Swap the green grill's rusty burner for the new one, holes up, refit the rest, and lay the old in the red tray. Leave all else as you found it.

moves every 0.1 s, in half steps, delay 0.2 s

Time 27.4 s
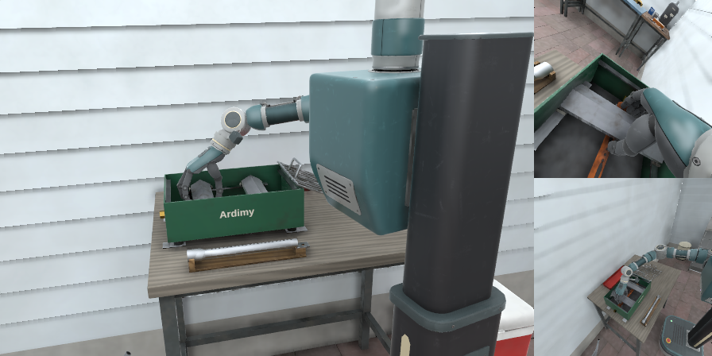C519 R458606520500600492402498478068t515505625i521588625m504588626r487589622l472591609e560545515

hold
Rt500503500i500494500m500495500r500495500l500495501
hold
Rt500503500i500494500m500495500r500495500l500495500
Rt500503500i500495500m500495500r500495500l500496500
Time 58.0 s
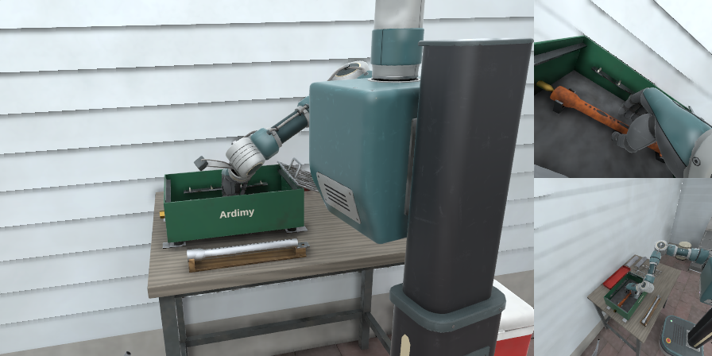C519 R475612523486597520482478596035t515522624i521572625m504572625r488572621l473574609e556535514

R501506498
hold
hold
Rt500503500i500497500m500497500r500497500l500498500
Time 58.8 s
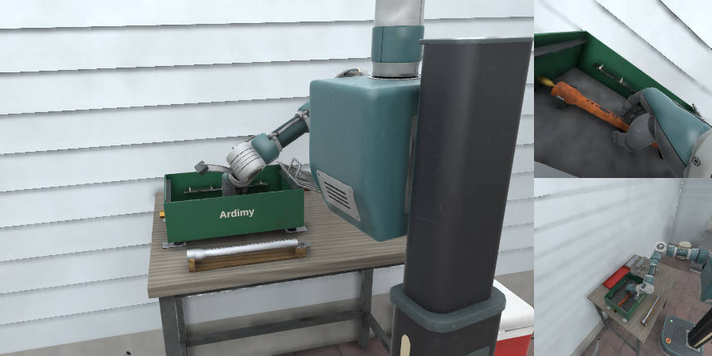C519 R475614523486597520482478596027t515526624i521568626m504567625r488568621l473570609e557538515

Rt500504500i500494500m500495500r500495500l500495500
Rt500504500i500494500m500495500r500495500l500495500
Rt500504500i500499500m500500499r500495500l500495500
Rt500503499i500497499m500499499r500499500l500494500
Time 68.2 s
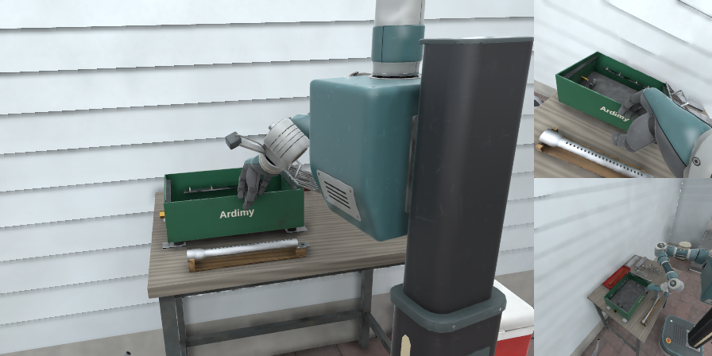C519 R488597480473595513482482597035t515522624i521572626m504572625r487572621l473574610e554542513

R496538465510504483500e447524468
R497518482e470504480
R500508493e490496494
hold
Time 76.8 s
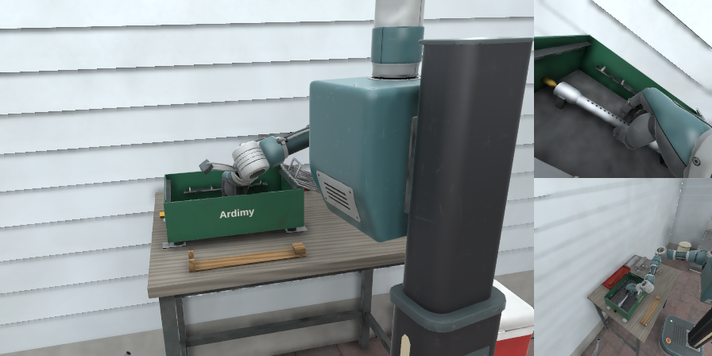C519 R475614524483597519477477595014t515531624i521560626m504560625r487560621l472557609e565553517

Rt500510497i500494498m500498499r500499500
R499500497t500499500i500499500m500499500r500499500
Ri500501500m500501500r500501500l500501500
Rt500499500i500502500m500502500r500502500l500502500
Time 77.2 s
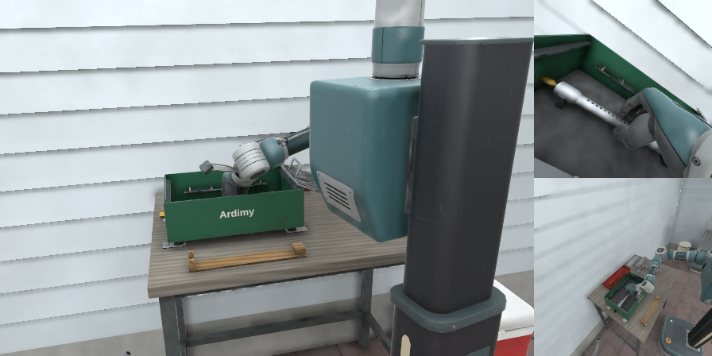C519 R475614524483597519477477595015t516530624i521561626m504561625r487560622l472557609e565553517

Rt500499500i500502500m500503500r500503500l500503500
Rt500498500i500503500m500503500r500503500l500504500
Rt500495500i500506500m500505500r500506500l500508500
Rt500497500r500506500l500509500
Rt500499500m500503500l500508500
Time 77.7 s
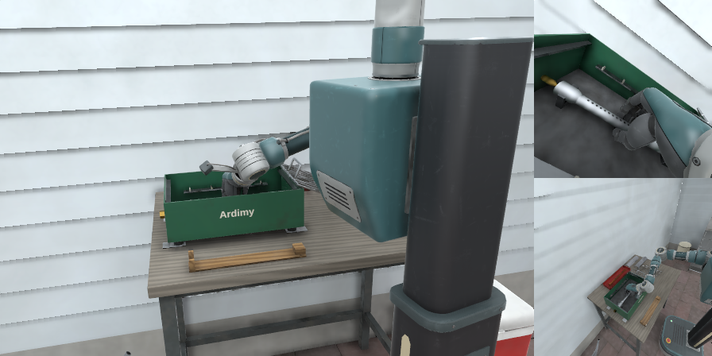C519 R475614524483597519477477595021t515528624i521564626m504564625r487563622l473561609e565553516

Rl500505500
R499496497t500499500i500502499m500503500r500502500l500504500
R499488497t500496500i500503499m500504500r500504500l500505500e499488502
R501478498i500503500m500504500e502480504
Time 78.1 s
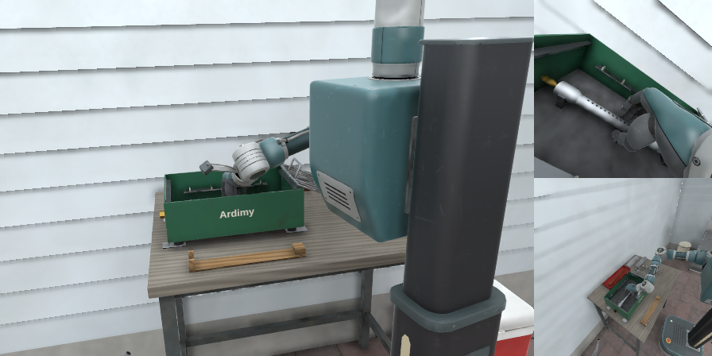C519 R475614524483597519477477595027t515525624i521568626m504568625r487569622l473570609e565553516

R500464500
R505452503499500502500t500497500i500503500m500503500r500502500l500503500
R513444513499498506500t500492500i500508500m500508500r500508500l500507500
R528442524497498512500t500487500i500513500m500513500r500513500l500513500
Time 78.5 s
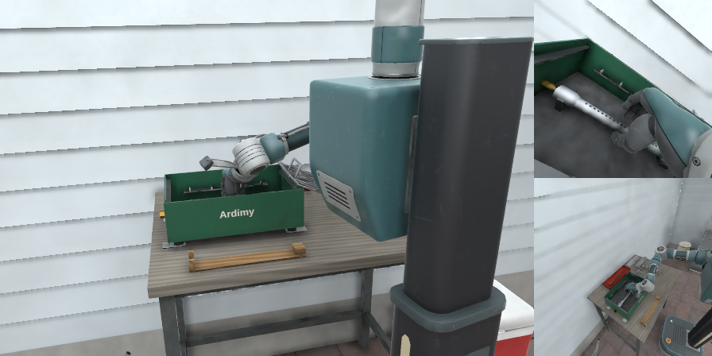C519 R475609524483597519477477595035t515522624i521572626m504572625r487572622l473574609e566549517

R546444540497498520500t500486500i500514500m500514500r500514500l500513500e583476518
R560448551497498524500e607478516
R570450559495498527500e621488509
R574452564495498527500l500501500e629494499
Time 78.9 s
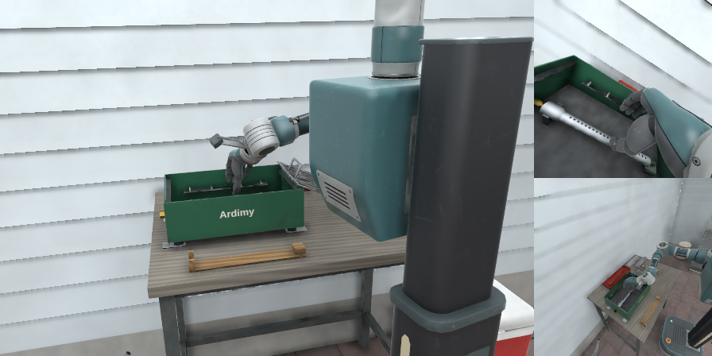C519 R482597531473595517478476595062t515508624i521586626m504586625r487586622l472589609e582544521

R574456566495496523500e623490491
R574458566496496521500e614488483
R574464566496498518500
R576472567495498516500
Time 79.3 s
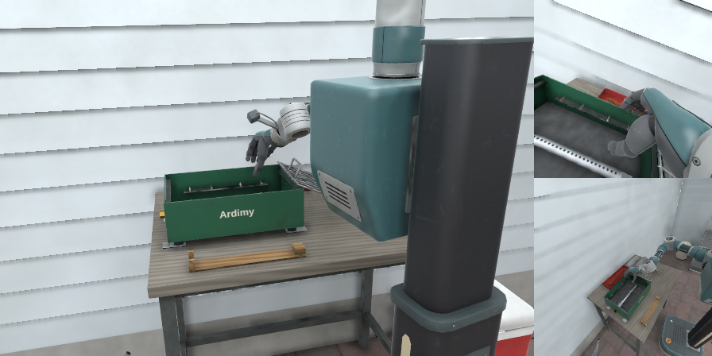C519 R496587544456589513480476595068t515505624i521588625m504588625r487588622l473590609e607542519

R575486569495498511500
R575502569496498510500e572496471
R575516569497498505500
R575526569496498502500
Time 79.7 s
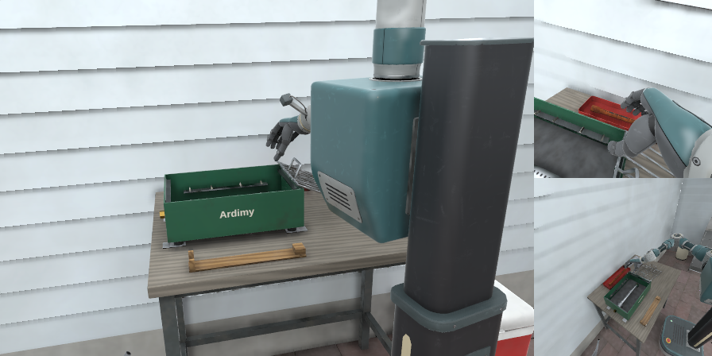C519 R512583558447584510481477595068t515505624i521588625m504588625r487588622l473590609e625541514

R574534566495500497500
R573536568496500495500
R573534568496500491500e513484494
R573536568497500486500e502480501
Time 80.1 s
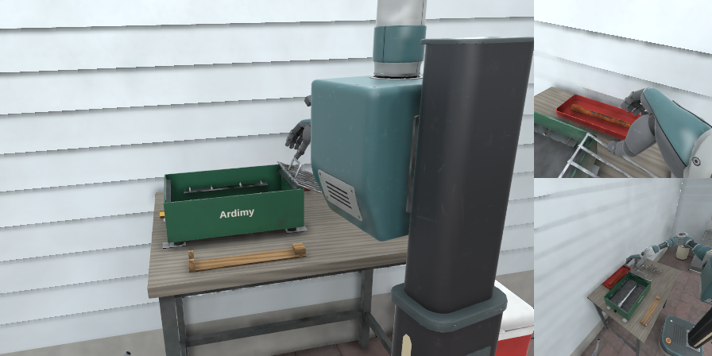C519 R527588572446584507480480596068t515505624i521588625m504588625r487588622l473590609e632541510

R571534567496500484500e494482506
R570536566498502480500
R570534566497502477500
R570536566497502475500
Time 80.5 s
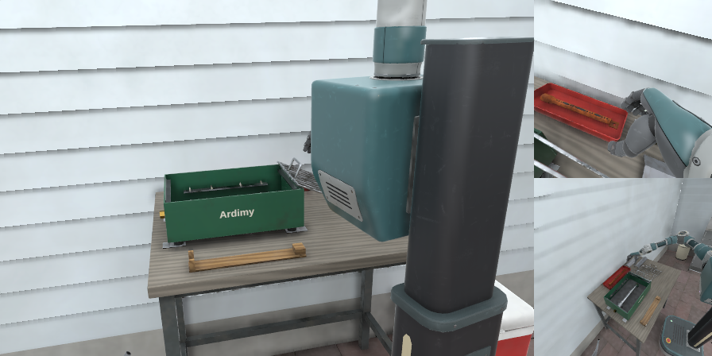C519 R542596587454589504478485596068t515505624i521588625m504588625r487588622l473590609e631537510

R570534566497502470500
R568534565496502467500
R561530561498502468500
R555528552499502471500e449514523
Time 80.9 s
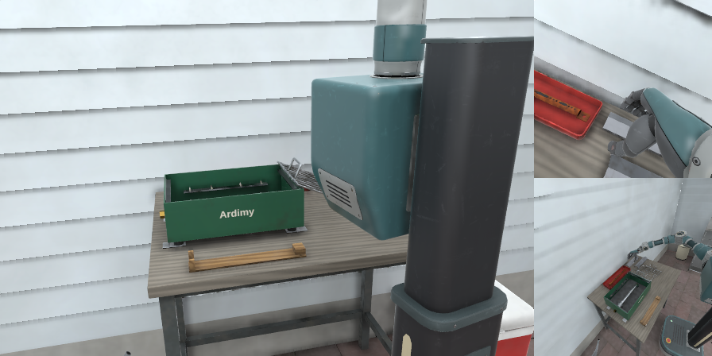C519 R558604601471596502477491597068t515505624i521588625m504588625r487588622l473590609e625539514

R542522539498502476500e452512517
R528512527499502483500e462510512
R514504511e475504510
R506502501500500496500e489506503
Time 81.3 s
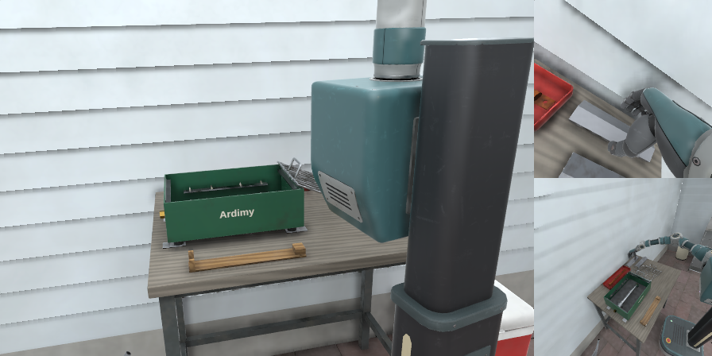C519 R569610611489599500477498597068t515505624i521588625m504588625r487588622l473590609e616541517

hold
hold
hold
hold
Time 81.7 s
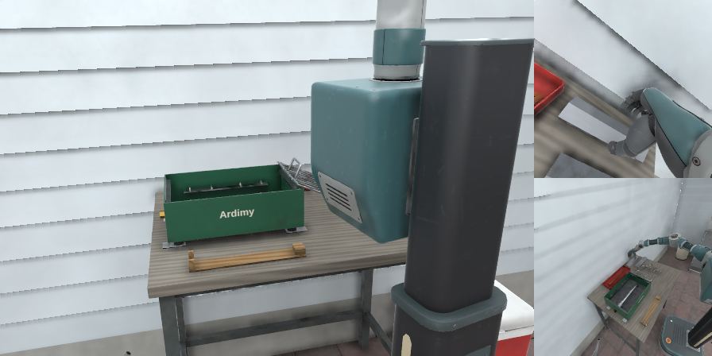C519 R570611612492600499477499597068t515505624i521588625m504588625r487588622l473590609e615541517

R498506496
R498516496
R497528493
R497534493502500501500
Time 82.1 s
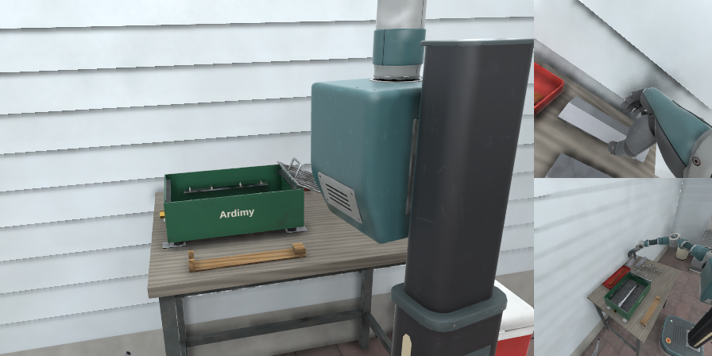C519 R570612612492600499477499597068t515505624i521588625m504588625r487588622l473590609e615542517

R497540493
R498540496
R499534495
R499526495
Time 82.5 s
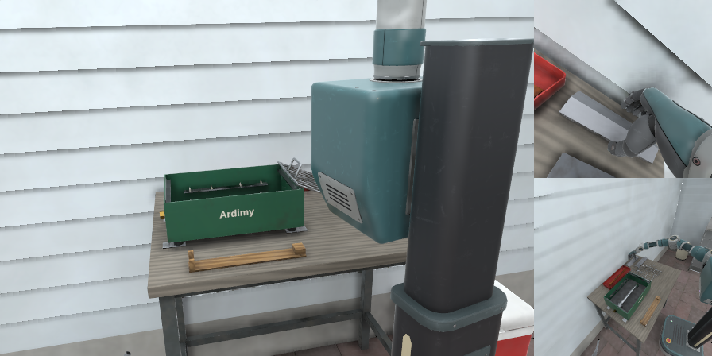C519 R570620612492600500477498597068t515505624i521588625m504588625r487588622l473590609e614546518

R499516495
R498508496
R499502497
hold
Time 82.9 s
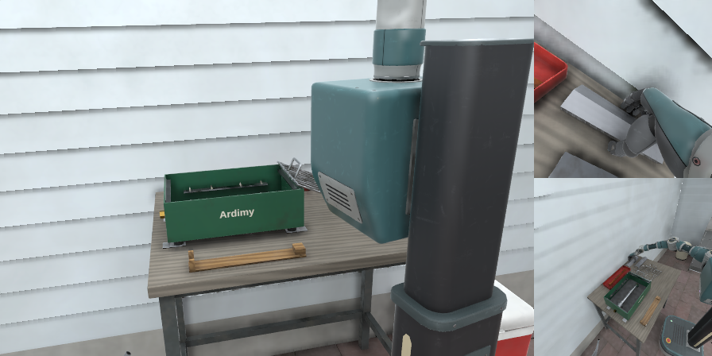C519 R570624612492600500477498597068t515505624i521588625m504588625r487588622l473590609e612549518

hold
Rt500504500i500497500m500497500r500497500l500498500
Rt500506500i500495500m500495500r500495500l500496500
Rt500506500i500495500l500497500
Rt500506500i500495500m500495500r500495500l499500499
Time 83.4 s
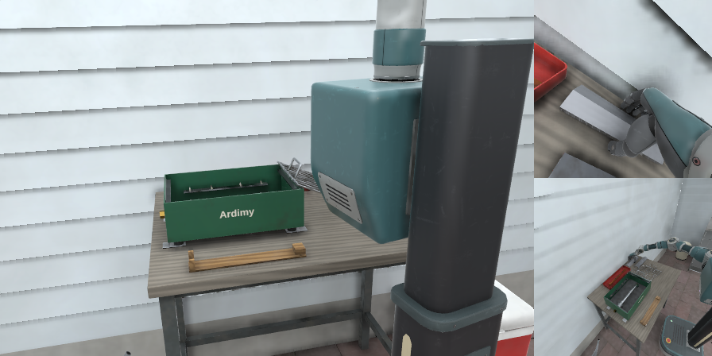C519 R570624612492600500477498597063t515507624i521586625m504586625r487586622l473586610e612549518

R499502495t500506500i500495500m500495500r500495500l499503498
Ri500495500r500495500l499503498
Rt500499500i500495500m500495500r500495500l499508498
Rt500499500i499500500m500496500r500495500
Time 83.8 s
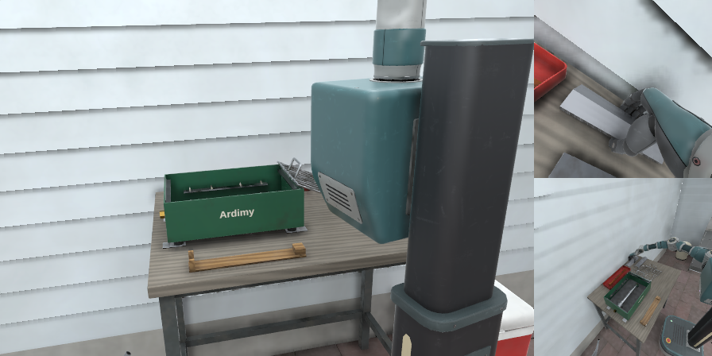C519 R570624612492600500478498597055t515511624i521580625m504581625r487580622l474583611e612549518

Ri500501500m500496500r500500499
Rm500496500r500501500
Rm500496500
Rt500509500i500496500m500499500r500499500
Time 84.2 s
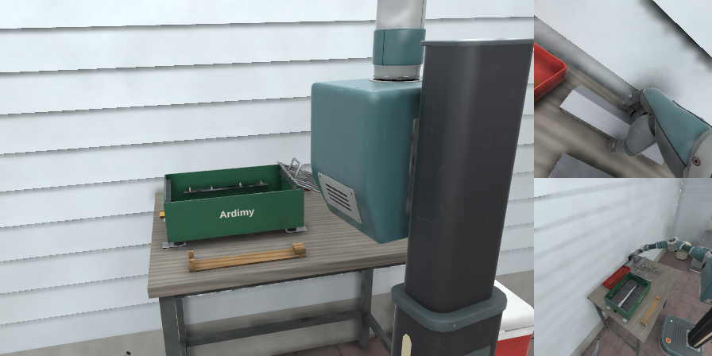C519 R570624612492600500477498597055t515509624i521580625m504578625r487579622l473590609e612549518

Rt501517499i500492499m500497500r500498500
Rt501523497i500489498m500495499r500497500l500499500
hold
Rt501521497i499489499m500493499r500497499
Rr500496499l500498500
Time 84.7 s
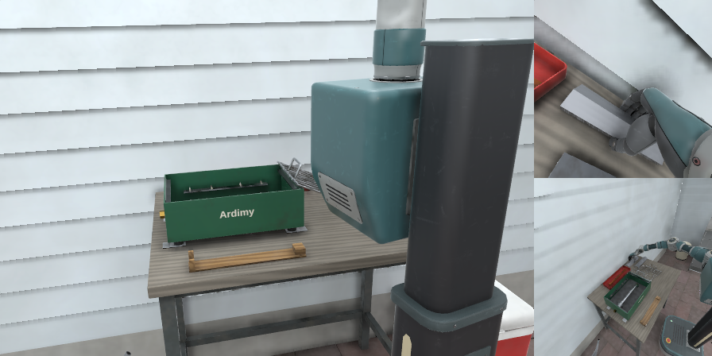C519 R570624612492600500477498597051t515512624i521578625m504579625r487578622l473589609e612549518

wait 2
R499496495r501497500l500498500
R499490495
R499478495
R500468496t500521497l500498500e502480501
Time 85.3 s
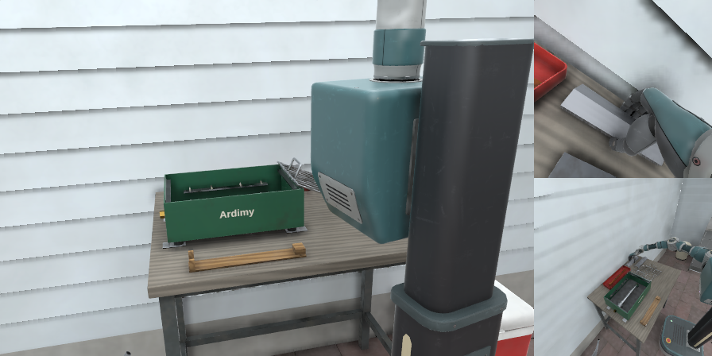C519 R570624612492600500477498597051t516512624i521578626m504578625r488578622l473586609e613549518

R500462496e502478501
R498462496
R498468496
R498472496i500489498l500499500
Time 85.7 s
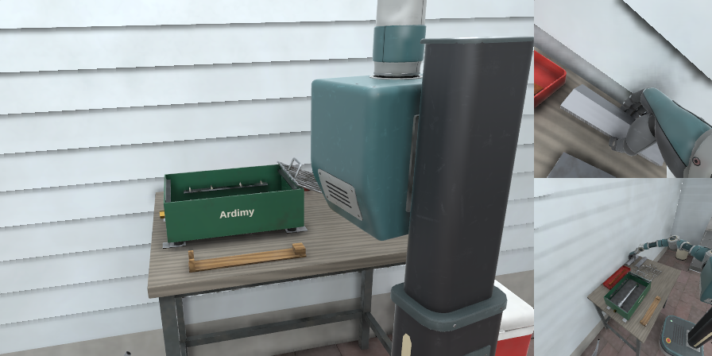C519 R570618612492600500477498597051t516512624i521578626m504578625r488578622l473584609e614544517

R498484496
hold
hold
Rl500499500
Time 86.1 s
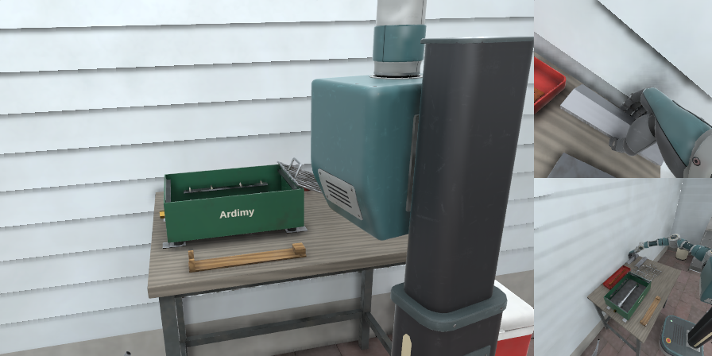C519 R570615612492600500477498597051t515512624i521578625m504578625r488578622l473583609e615543517

R499496495
hold
R495490490500496500500
R485482482500492500500r500497500l500499500
R473468467500484500500
R461456453500474500500
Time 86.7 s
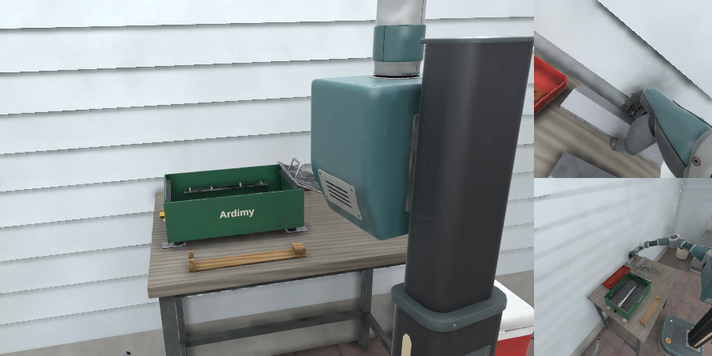C519 R569614611492600500475498597051t515512624i521578625m504578625r488578622l473582609e616542517

R449446441500468500500
R445438433500464500500
R439434430500462500500e519474493
R439434430500460500500e513472494
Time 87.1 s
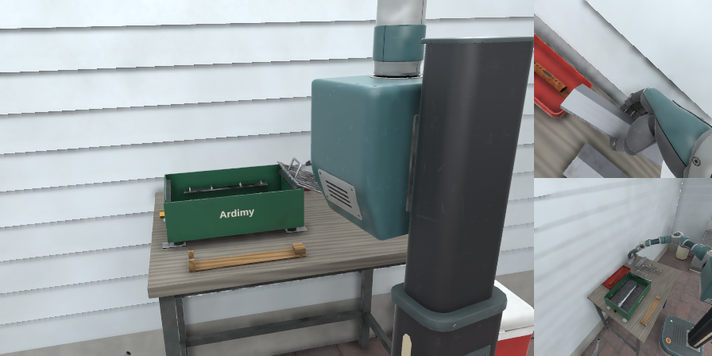C519 R559604600492600498455498590051t515512624i521578625m504578625r488578622l473581609e622537515

R438434429500460500500
R438434429500460500500
R438436429500462500500
R439436430500462500500
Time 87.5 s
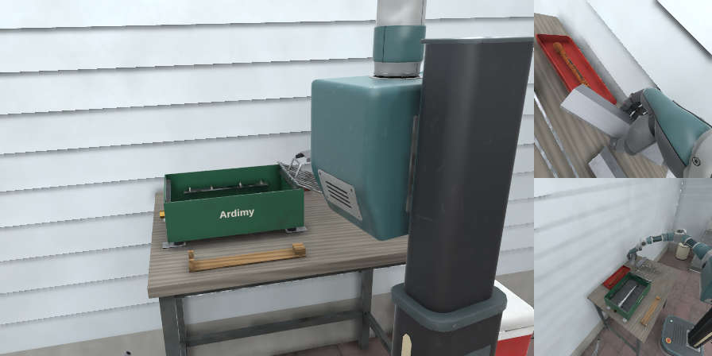C519 R547591586493600497432497574051t515512624i521578625m504578625r488578622l473581609e625532513

R438438429500460500500
R436444428498460499500e480482506
R434458424498462499500
R431470421500462500500
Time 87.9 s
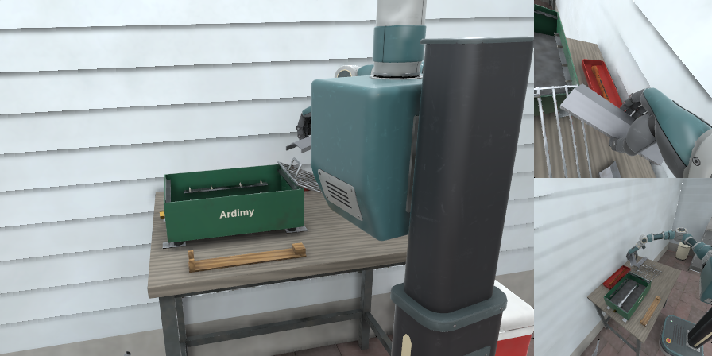C519 R535579573494600496415497552051t515512624i521578625m504578625r488578622l473581609e623528514

R428482418500460500500t499521497l500499500
R427492416498460499500e464500513
R426502417500462500500e458502514
R427510416500462500500e453508516
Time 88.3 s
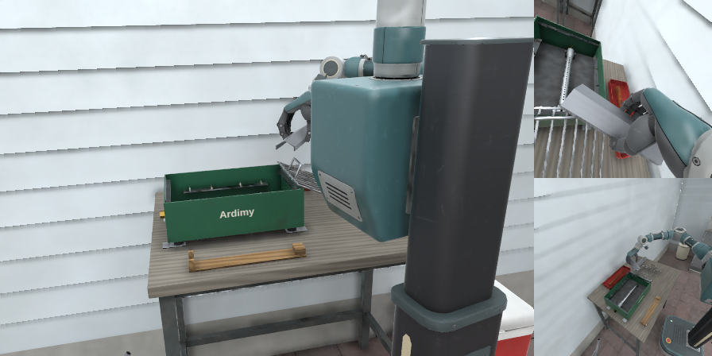C519 R520575557497600494404498527051t515512624i521578625m504578625r488578622l473580609e617527516

R429522417500462500500i500490499l500498500e447518517
R431532421500460500500e446524516
R437542426499462502500e445524513
R441542431499466502500e446528512
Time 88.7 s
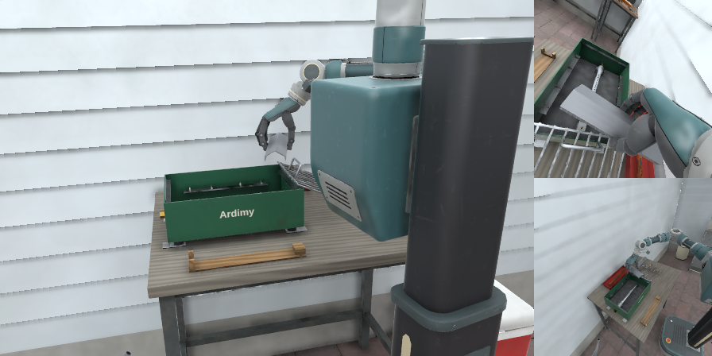C519 R506579540499600494400499500051t515512624i521578625m504578625r488578622l473579609e607530519

R453536443500472500500e453526509
R463528456500478500500m500493498r500496499l500499500
R479518473500486500500
R489506487
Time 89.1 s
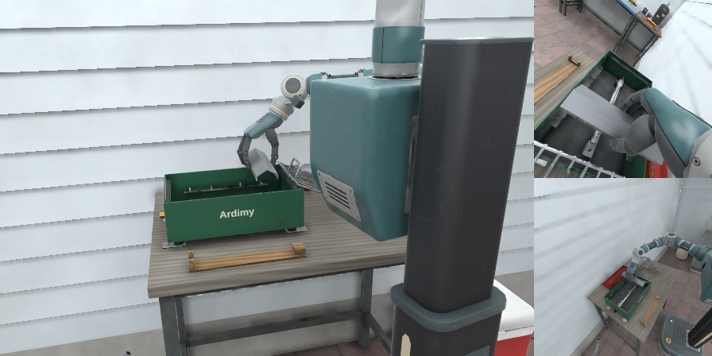C519 R496587529500600494402498479051t515512624i521578626m504578625r488578622l473578609e598534521

hold
Rt500522497r500497499l500498500
hold
R499502497
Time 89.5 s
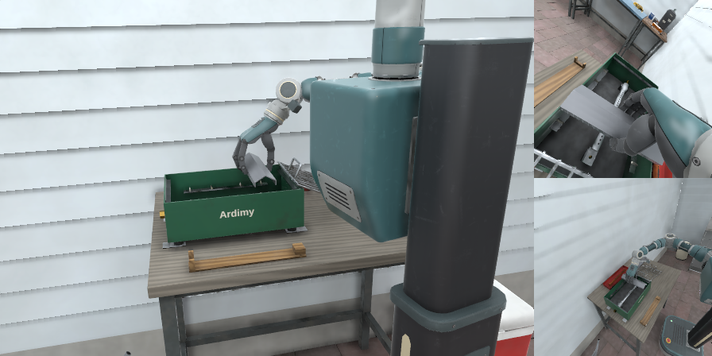C519 R495588528500600494403498476051t515512624i521578626m504578625r487578622l473577609e596535521

R498506496
R498514496499500497500
R499524495498502496500
R499538495
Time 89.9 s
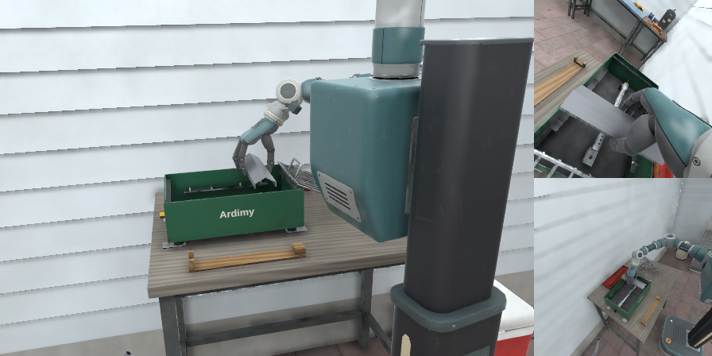C519 R495590528500600493403499476051t515512624i521578626m504578625r487578621l473576609e596536521

R499546497
R499546497
R499542497e493520500
R498534496e496512500
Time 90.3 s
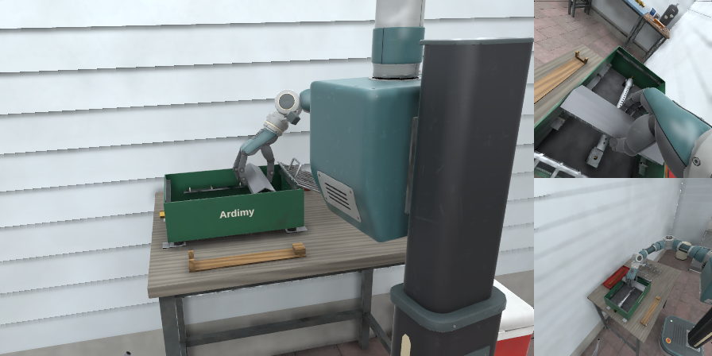C519 R495598528501600492403500477051t515512624i521578626m504578625r487578621l473576609e595541521

R499526497
R499518497
R499510497
R499506497
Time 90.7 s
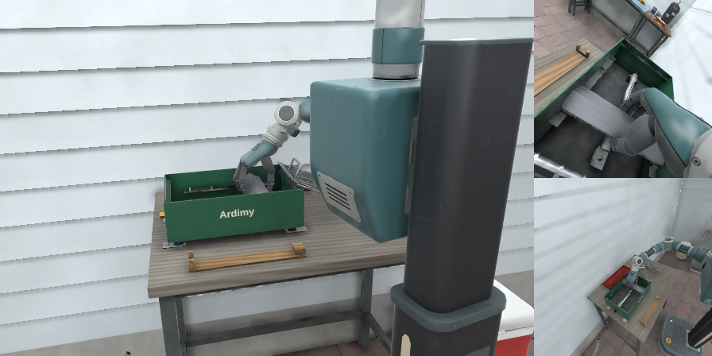C519 R495605527501600492403500477051t515512624i521578626m504578625r487578621l473576609e594543521

hold
hold
Rt500511499i500495499m500497499r500499500l500499500
Rt500501500i500500501m500499500r500500501l500501500
Rt500499500i500501500m500501500r500501500
